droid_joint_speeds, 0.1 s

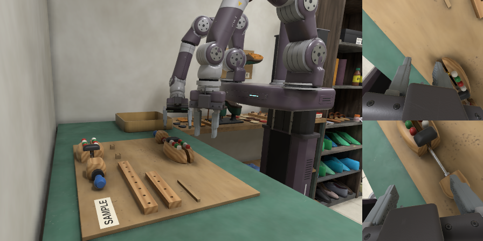R joints 19 -1 86 80 76 41 -156, 364 -140 87, 25 59 -77, 92 -39 -1, 94. L joints -4 21 33 101 0 25 48, 415 164 132, 0 0 -100, 70 -72 0, 41. Torso joints 790. Base. Camera 778 733 298, -43 -88 -19, -90 44 3

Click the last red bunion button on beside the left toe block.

[0.12, 0.16, -0.43, 0.00, -0.70, -0.06, 0.34, 0.43, 0.00, 0.00, 0.00, 0.00, 0.00, 0.00, 0.00, 0.57, -0.001, 0.000, 0.000, 0.00]
